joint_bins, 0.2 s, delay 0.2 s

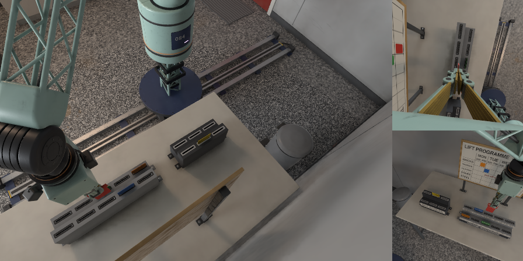R joints 46 51 67 0 63 -136, 695 -697 260, -1 2 -100, -100 0 1, 0. Torso joints 165. Base. Camera 972 -589 971, -33 31 -89, 59 80 6

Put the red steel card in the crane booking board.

131 138 112 128 134 125 0 128 128 128 128
